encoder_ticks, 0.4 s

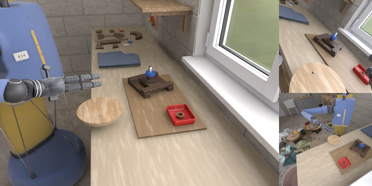R joints 90 72 -90 135 -19 18 148, 584 -72 946, 13 94 -30, 91 1 42, 152, tips 0 -98 173, 15 96 175, -15 97 175. Torso joints 456. Base. Camera 1194 -609 1362, -45 73 -51, 85 52 -1
3072,2867,1024,3584,1832,2253,3728,152,0,-98,173,15,96,175,-15,97,175,456,0,0,2048

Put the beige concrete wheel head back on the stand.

2920,2999,916,3637,2107,2154,3681,152,0,-98,173,15,96,174,-15,96,175,457,0,0,2048
